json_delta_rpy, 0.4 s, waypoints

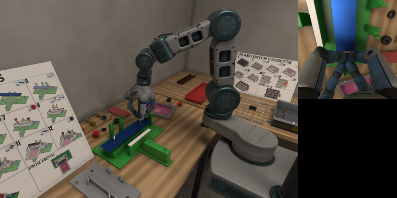R 514 92 111, 10 -6 -99, 68 -72 11, 4, tips 0 -16 155, 16 0 157, 0 7 153, -17 0 157. Base. Camera 78 683 551, 50 -75 -44, -82 -57 5

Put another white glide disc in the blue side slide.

{"arm": {"position": {"x": -0.9, "y": 0.5, "z": -7.8}, "grip": 0.01, "thumb": {"thumb_x": 0.0, "thumb_y": 2.5, "thumb_z": -1.4}, "index": {"index_x": -9.0, "index_y": 0.0, "index_z": -4.3}, "middle": {"middle_x": 0.0, "middle_y": 0.7, "middle_z": 0.6}, "ring": {"ring_x": 8.8, "ring_y": 0.0, "ring_z": -4.0}}}
